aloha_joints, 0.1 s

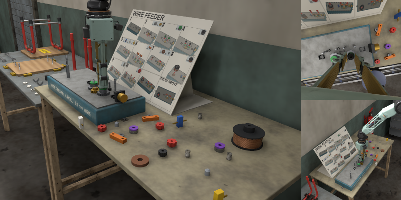R joints -22 46 91 0 43 -139, 820 314 948, 0 0 -100, -33 -94 0, 34. Torso joints 157. Base. Camera 309 -644 1308, 57 73 -38, 79 -61 1
[-0.379, 0.806, 1.595, -0.001, 0.742, -2.425, 0.19, 0.157, 0.000, 0.000, 0.000]

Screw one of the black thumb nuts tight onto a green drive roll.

[-0.379, 0.806, 1.595, -0.003, 0.742, -2.781, 0.20, 0.157, 0.000, 0.000, 0.000]
